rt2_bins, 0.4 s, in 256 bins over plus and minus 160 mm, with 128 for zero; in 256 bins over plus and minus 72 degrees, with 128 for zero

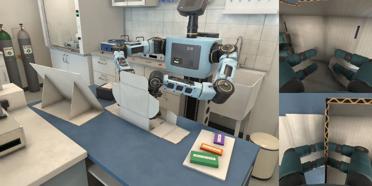R 484 -125 887, 0 0 -100, -1 100 0, 0, tips 19 -7 109, 19 7 109, -19 7 106, -19 -6 106. L 501 19 919, 1 -25 -97, -3 97 -25, 34, tips 19 25 109, 19 -25 109, -19 -25 109, -19 26 110. Base. Camera 1176 582 1407, -69 -62 -38, -67 74 1

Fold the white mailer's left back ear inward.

0 128 128 128 128 128 128 255 128 128 128 128 128 128 128 128 128 128 128 128 127 129 129 128 128 128 178 128 128 128 128 128 128 128 128 128 128 128 128 128 128 128
